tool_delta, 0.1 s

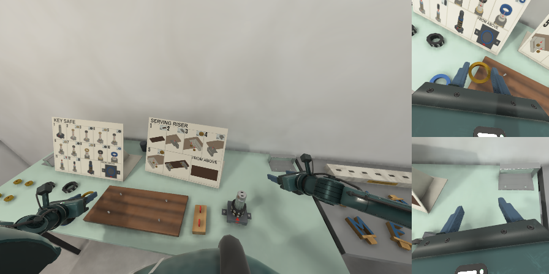R 317 488 371, -13 65 75, 98 -3 20, 78. L -479 521 293, -14 59 79, 99 1 17, 48. Base. Camera 1401, 0 60 80, 100 0 0

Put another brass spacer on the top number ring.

R500500500 L503554485491500505491 B500500500
